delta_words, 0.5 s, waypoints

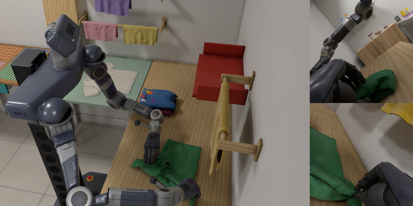R 151 1120 718, 25 94 23, 70 -34 63, 0, tips 16 43 125, 22 55 126, 3 51 125, -13 47 121, -28 49 109. L -39 1154 922, -9 83 -55, 14 56 82, 30, tips 15 -24 124, 21 -69 125, 4 -69 125, -13 -70 122, -28 -72 110. Base. Camera 1982, 0 64 77, 100 0 0

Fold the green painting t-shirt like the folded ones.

R right 0t504535481i497479490m502491495r500500500l500500500 L near 3 close 16t500493500i500509500m500509500r500511500l500510500
